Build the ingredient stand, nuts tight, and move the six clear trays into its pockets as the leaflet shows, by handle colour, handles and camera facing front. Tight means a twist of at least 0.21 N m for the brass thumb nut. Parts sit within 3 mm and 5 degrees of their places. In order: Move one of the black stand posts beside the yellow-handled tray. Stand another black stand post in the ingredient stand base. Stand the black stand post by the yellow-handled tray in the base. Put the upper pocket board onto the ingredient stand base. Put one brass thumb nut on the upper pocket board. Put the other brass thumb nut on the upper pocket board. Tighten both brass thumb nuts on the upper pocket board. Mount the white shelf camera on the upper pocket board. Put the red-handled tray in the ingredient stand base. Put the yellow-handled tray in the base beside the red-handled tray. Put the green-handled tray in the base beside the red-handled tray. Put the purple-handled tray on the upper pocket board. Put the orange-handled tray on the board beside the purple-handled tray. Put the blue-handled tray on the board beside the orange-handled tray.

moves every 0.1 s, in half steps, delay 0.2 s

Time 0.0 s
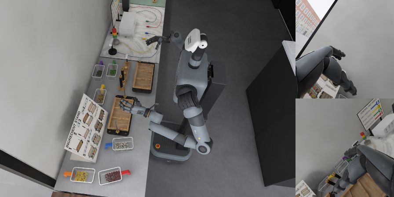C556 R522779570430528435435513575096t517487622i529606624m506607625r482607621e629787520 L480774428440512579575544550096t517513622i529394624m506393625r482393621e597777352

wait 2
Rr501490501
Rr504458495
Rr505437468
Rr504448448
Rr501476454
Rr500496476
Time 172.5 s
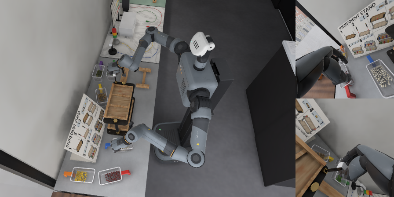C556 R449780490504596528401501510017t517529623i525562625m506562624r486543556e519737553 L467800355501600499598499521021t517479624i526428625m506456574r487460567e574752324

R500500500498500499500
R500500500
hold
hold
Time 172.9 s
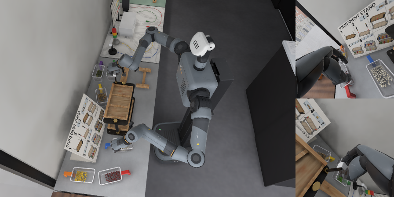C556 R450780489505596527401502510017t517529623i525562625m506562624r486543556e519737553 L467800355501600499598500521021t517479624i526428625m506456574r487460567e574752324

R501500498502500501500
R501500498505500503500
R501498498505500503500
R503500499503502502500
R502500501503502502500
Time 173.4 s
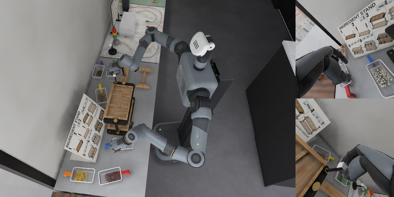C556 R450780489504596529401501510017t517529623i525562625m506562624r486543556e518738552 L467800356501600499598500521021t517479624i526428625m506456574r487460567e574752324

R500498500502500501500
hold
R500500500
hold
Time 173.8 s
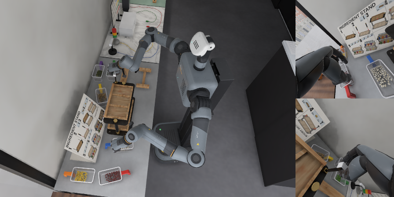C556 R450780489503595531401500511017t517529623i525562625m506562624r486543556e518738552 L467800355501600499598500521021t517479624i526428625m506456574r487460567e574752324

R498504503
R496506507
R497508505
R499510502
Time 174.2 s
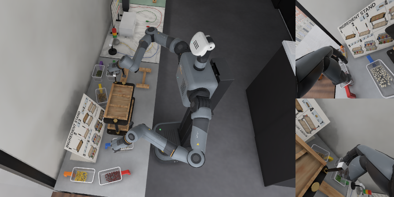C556 R449781490503595531401500511017t517529623i525562625m506562624r486543556e518738552 L467800355501600499598500521021t517479624i526428625m506456574r487460567e574752324

R500512500
R500512500
R500498500
hold
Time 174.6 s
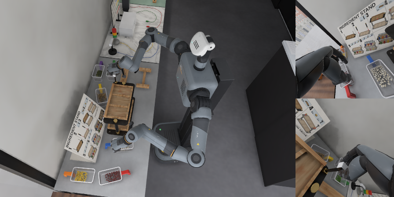C556 R449782490503595531401499511017t517529623i525562625m506562624r486543556e519739552 L467800355501600499598500521021t517479624i526428625m506456574r487460567e574752324

R499500502t502518495i499488496
hold
hold
hold
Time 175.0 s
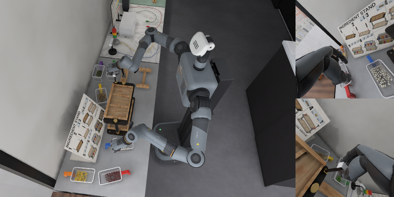C556 R449782490503595531401500511017t517529623i525562625m506562624r486543556e519739552 L467800356501600499598499521021t517479624i526428625m506456574r487460567e574752324

R500494500
R500490500
R500490500502502501500
R502492501503504502500
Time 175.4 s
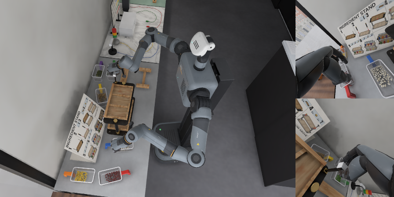C556 R449781490503595531401500511017t517529623i525562625m506562624r486543556e519738552 L467800356501600499598499521021t517479624i526428625m506456574r487460567e574752324

hold
R501498498
hold
hold
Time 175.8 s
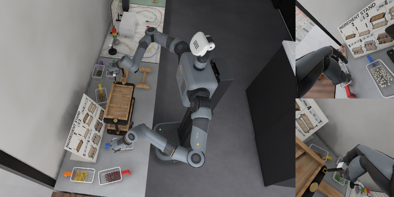C556 R449780490503595532401499512017t517529623i525562625m506562624r486543556e518738552 L467800355501600499598500521021t517479624i526428625m506456574r487460567e574752324

R500500500497498498500
R501500498493498496500
R501500498493498496500
R501500498493498496500
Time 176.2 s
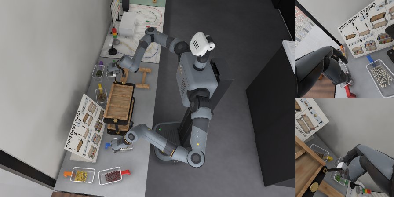C556 R449780490504596529401501511017t517529623i525562625m506562624r486543556e518738552 L467800355501600499598499521021t517479624i526428625m506456574r487460567e574752324

hold
hold
R500500500
hold
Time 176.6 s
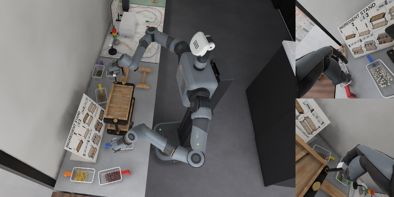C556 R450780489506596527401503511017t517529623i525562625m506562624r486543556e519738553 L467800355501600499598499521021t517479624i526428625m506456574r487460567e574752324

hold
R501498498502502501500
R501498498505502503500
R501500498505502503500
R501500498505502503500
hold
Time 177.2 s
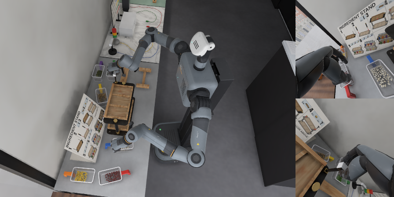C556 R450780489505596529401501512017t517529623i525562625m506562624r486543556e518738552 L467800356501600499598499521021t517479624i526428625m506456574r487460567e574752324

hold
R502500501
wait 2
R500500500497500498500
R499502502495498497500
